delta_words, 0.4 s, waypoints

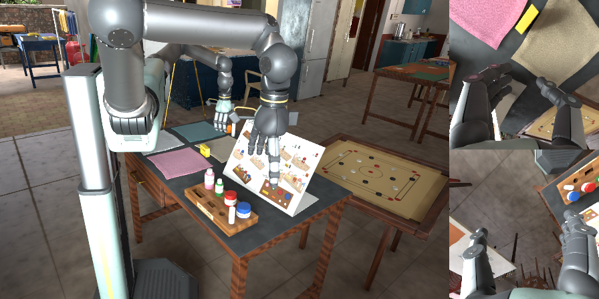R 113 345 626, 0 100 0, -11 0 99, 126, tips 0 -75 145, 23 74 147, 0 74 147, -23 74 147. L 19 582 1424, 1 100 -1, 37 1 93, 42, tips 0 31 145, 23 -29 147, 0 -29 147, -23 -29 146. Base. Camera 1565, 2 45 89, 100 -4 0

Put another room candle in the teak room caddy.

R right 0 tipaway 0 L right 32 down 8 away 144 tipaway 1 ccw 8 open 1t500500500m500500500r500500500 B500500500
